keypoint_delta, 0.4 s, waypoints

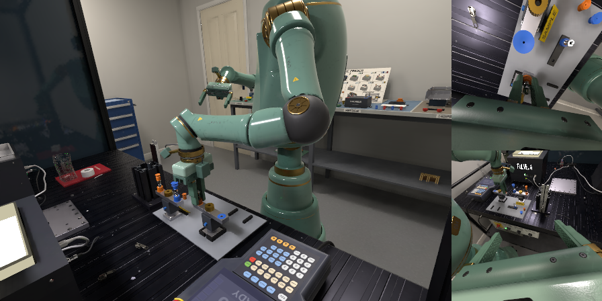R -70 154 1082, -33 53 -78, -94 -13 32, 110. L -107 347 598, 1 100 0, 60 0 80, 17. Base. Camera 450, -3 33 94, 100 8 0

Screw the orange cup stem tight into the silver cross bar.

R500500500 L500500499492501483506501517
